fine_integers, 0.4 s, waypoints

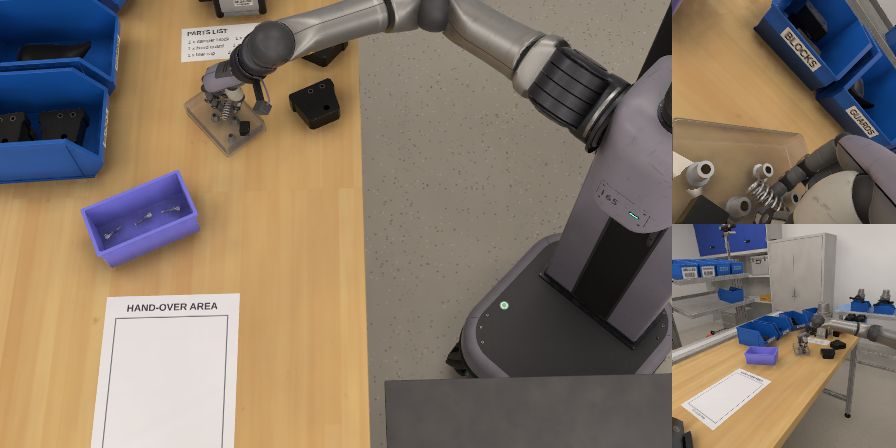R 386 -613 18, 0 0 -100, 55 -83 0, 4, tips 13 28 104, 13 50 105, 6 38 53, -9 36 47. Camera 823 156 1278, -29 -34 -90, -70 72 -5
38622,-61305,1767,-30064,-9086,-27,371,1273,2767,10398,1315,5017,10469,588,3780,5287,-862,3592,4659

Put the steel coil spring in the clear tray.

38626,-61272,1679,-30060,-9086,-25,758,1267,2426,10432,1307,5310,10518,586,3784,5282,-860,3596,4651
